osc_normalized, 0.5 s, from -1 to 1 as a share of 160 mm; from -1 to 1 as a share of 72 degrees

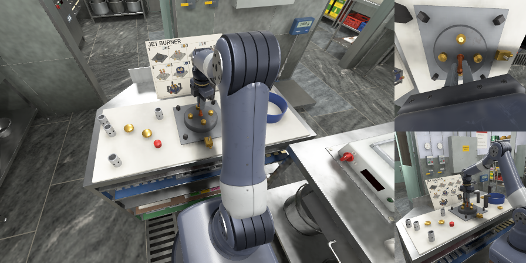R 556 -17 121, 0 1 -100, -95 -32 0, 13. Base. Head -14 52. Camera 14 135 647, 60 -15 -79, -24 -97 0

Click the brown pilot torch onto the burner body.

[-0.001, 0.000, -0.075, 0.000, 0.000, 0.000, 1.00, 0.000, 0.000, 0.000, 0.000, 0.000]
